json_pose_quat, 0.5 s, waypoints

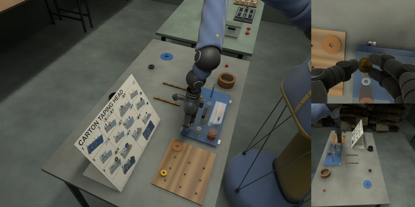R 657 105 102, 0 0 -100, -28 -96 0, 16, tips 0 -19 176, 15 19 178, -15 21 178. Base. Camera 760 756 903, 5 -69 -73, -100 -8 0
{"arm": {"position": [0.657, 0.105, 0.102], "rotation": [0.000, 0.990, -0.141, 0.001], "gripper": 0.016, "thumb": [0.000, -0.019, 0.176], "index": [0.015, 0.019, 0.178], "middle": [-0.015, 0.021, 0.178]}, "base": [0.000, 0.000, 0.000]}

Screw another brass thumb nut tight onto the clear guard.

{"arm": {"position": [0.658, 0.102, 0.102], "rotation": [0.000, 0.806, -0.592, -0.001], "gripper": 0.001, "thumb": [0.000, -0.007, 0.171], "index": [0.015, 0.010, 0.175], "middle": [-0.015, 0.010, 0.175]}}
